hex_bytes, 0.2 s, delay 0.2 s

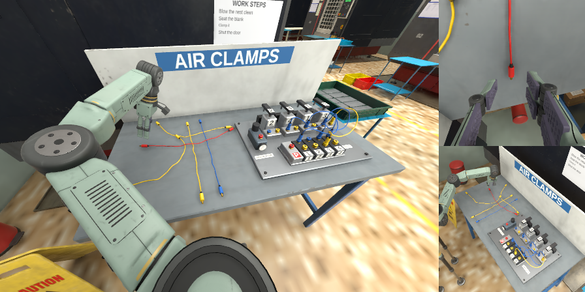R -327 403 516, -34 93 -13, 1 -14 -99, 45. Base. Head -4 44. Camera 493, 0 69 72, 100 0 0

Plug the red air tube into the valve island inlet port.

7C07F48DB78C6E3827CD8800800800800800
